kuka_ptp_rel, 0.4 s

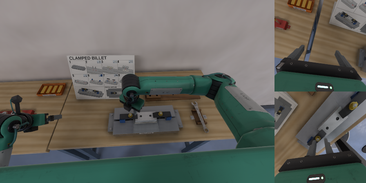R joints 66 20 -85 115 -112 97 128, 426 1 993, 0 0 -100, -58 -81 0, 28. L joints -19 34 23 137 -143 91 13, 410 431 1003, 51 3 -86, 6 -100 0, 110. Torso joints 760. Base. Head -4 52. Camera 129 -3 1544, 61 -4 -79, -7 -100 0

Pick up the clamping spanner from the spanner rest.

R: PTP_REL {A1 0.54, A2 16.36, A3 -1.39, A4 11.90, A5 -4.49, A6 -2.24, A7 -11.82}
R: GRIP(33.4)
L: PTP_REL {A1 -0.07, A2 -0.01, A3 0.12, A4 -0.10, A5 0.10, A6 -0.10, A7 -0.11}
